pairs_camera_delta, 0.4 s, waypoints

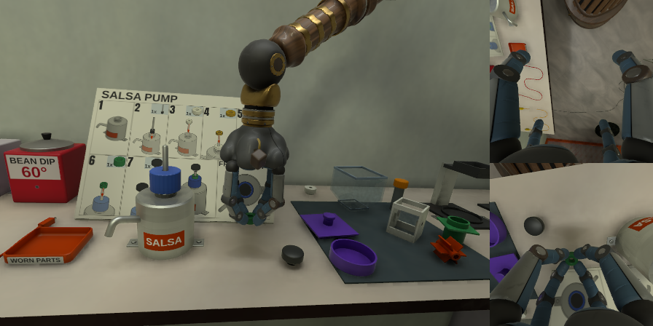R 12 103 507, -6 96 27, -70 -24 68, 20, tips 0 -19 178, 20 0 178, 0 20 178, -19 0 178. L -341 -67 63, -8 93 36, 79 28 -55, 195, tips 0 110 179, 110 0 179, 0 -110 179, -110 0 179. Base. Camera 1062, 7 -96 -28

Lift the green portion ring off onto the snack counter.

R: position x=-2 y=+36 z=+9 rotation rx=+0.2 ry=-0.2 rz=+0.2 grip=-14 thumb thumb_x=+0 thumb_y=+10 thumb_z=-6 index index_x=-13 index_y=-1 index_z=-7 middle middle_x=-2 middle_y=-16 middle_z=-9 ring ring_x=+15 ring_y=+0 ring_z=-8 | L: position x=+0 y=+0 z=+0 rotation rx=+0.0 ry=+0.0 rz=+0.1 | base forward=+0 left=-1 turn_left=+0.0
